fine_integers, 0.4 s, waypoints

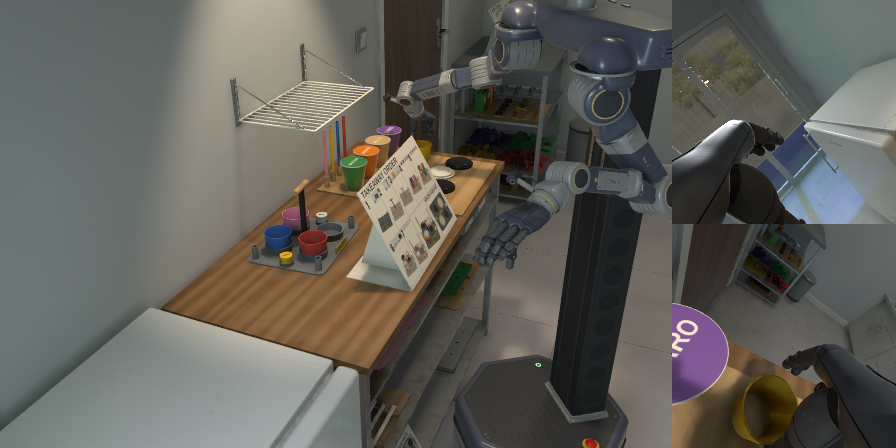R 186 -766 89, -1 0 -100, -72 -69 0, 96, tips 15 -10 123, 24 104 125, 6 104 125, -10 41 66, -21 39 60. L 360 388 287, 43 25 -87, -75 -43 -50, 96, tips 15 12 123, 21 -106 124, 4 -106 125, -13 -107 122, -28 -104 102. Base. Camera 828 1459 1009, -12 -87 -48, -99 16 -5
18647,-76575,8879,28913,-12265,-92,9600,1477,-1002,12342,2369,10423,12481,648,10398,12519,-979,4062,6576,-2107,3869,5981,35960,38779,28712,-23047,13370,-3556,9600,1504,1200,12308,2110,-10567,12423,401,-10620,12530,-1255,-10690,12154,-2814,-10437,10222,0,0,0

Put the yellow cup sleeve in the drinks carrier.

18541,-76496,5778,28852,-12389,9,9600,1480,-1012,12339,2364,10429,12513,650,10414,12518,-982,4068,6575,-2081,3862,5984,35976,38767,28707,-23057,13371,-3565,9600,1501,1198,12309,2112,-10565,12424,401,-10618,12530,-1257,-10691,12154,-2816,-10435,10223,-1,0,-1
